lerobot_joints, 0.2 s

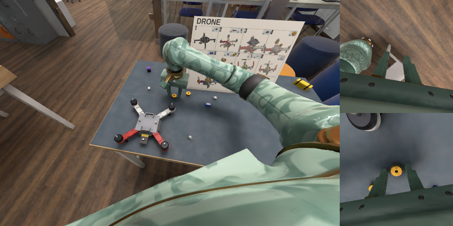R joints 67 33 -57 100 115 -136 -37, 502 -173 22, 0 0 -100, 60 80 0, 39. L joints 75 82 -56 94 130 -124 -34, 437 519 121, 0 0 -100, 100 3 0, 31. Torso joints 278. Base. Head -20 57. Camera 156 -24 439, 51 -19 -84, -34 -94 0
{"right_j1.pos": 67.1, "right_j2.pos": 32.5, "right_j3.pos": -57.2, "right_j4.pos": 100.1, "right_j5.pos": 115.4, "right_j6.pos": -135.8, "right_j7.pos": -36.8, "right_grip.pos": 36, "left_j1.pos": 75.0, "left_j2.pos": 81.6, "left_j3.pos": -55.8, "left_j4.pos": 94.3, "left_j5.pos": 130.2, "left_j6.pos": -123.7, "left_j7.pos": -33.7, "left_grip.pos": 28, "t1.pos": 278.2, "forward.pos": 0.0, "left.pos": 0.0, "turn_left.pos": 0.0, "pan.pos": -20.0, "tilt.pos": 57.2}

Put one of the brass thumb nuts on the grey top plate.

{"right_j1.pos": 66.8, "right_j2.pos": 32.5, "right_j3.pos": -57.1, "right_j4.pos": 100.2, "right_j5.pos": 115.0, "right_j6.pos": -135.6, "right_j7.pos": -36.9, "right_grip.pos": 36, "left_j1.pos": 75.0, "left_j2.pos": 81.6, "left_j3.pos": -55.8, "left_j4.pos": 94.3, "left_j5.pos": 130.2, "left_j6.pos": -123.7, "left_j7.pos": -33.7, "left_grip.pos": 28, "t1.pos": 278.2, "forward.pos": 0.0, "left.pos": 0.1, "turn_left.pos": 0.0, "pan.pos": -20.0, "tilt.pos": 57.2}
